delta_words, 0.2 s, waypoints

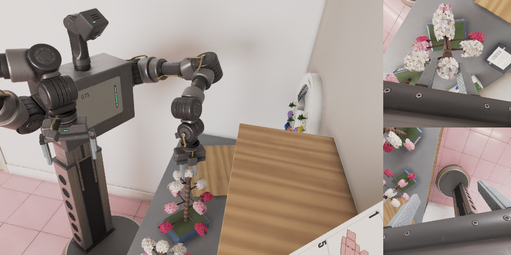R -317 546 665, 0 100 0, -96 0 -28, 110. L 23 770 858, 0 100 0, 96 0 29, 37. Base. Camera 1086, 2 54 84, 100 -5 0

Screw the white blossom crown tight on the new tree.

R right 0 L away 1 cw 1 close 4 B500500500
